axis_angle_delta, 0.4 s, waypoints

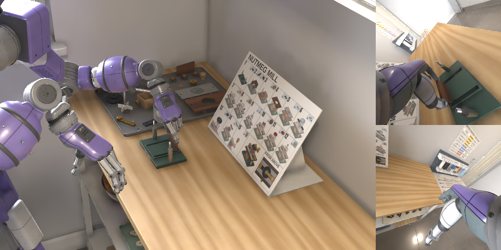R 457 -154 312, 0 0 -100, 100 0 0, 96, tips 15 -12 123, 21 106 124, 4 106 125, -13 107 122. L 400 414 59, 16 12 -98, -70 71 -3, 36, tips 15 -12 124, 15 -80 125, 6 -45 62, -10 -43 56. Base. Camera 1023 -1071 1120, -30 79 -54, 93 36 0

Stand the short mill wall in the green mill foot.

right position: 0.0 0.0 0.0
left position: 0.0 -0.1 -0.1; rotation: -0.85 0.46 -0.27 0.1; gripper: 3.7; thumb: 0.0 0.1 0.0; index: 0.0 -0.1 0.0; middle: 0.0 0.1 0.1; ring: 0.0 0.0 0.0
